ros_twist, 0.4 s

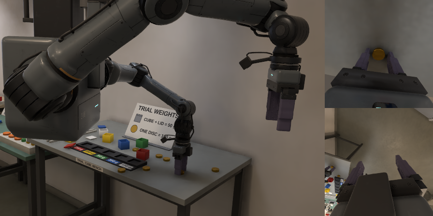R 590 -152 420, 0 0 -100, 0 -100 0, 94. L 369 475 18, 0 0 -100, 40 92 0, 50. Base. Camera 363 -933 595, -6 98 -20, 100 7 5

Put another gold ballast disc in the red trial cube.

right_twist: {linear: {x: 0.000, y: 0.000, z: 0.000}, angular: {x: 0.00, y: 0.00, z: 0.00}}
right_gripper: {position: 0.094}
left_twist: {linear: {x: -0.001, y: 0.000, z: -0.001}, angular: {x: 0.00, y: 0.00, z: 0.00}}
left_gripper: {position: 0.000}
cmd_vel: {linear: {x: 0.000, y: 0.000}, angular: {z: 0.000}}
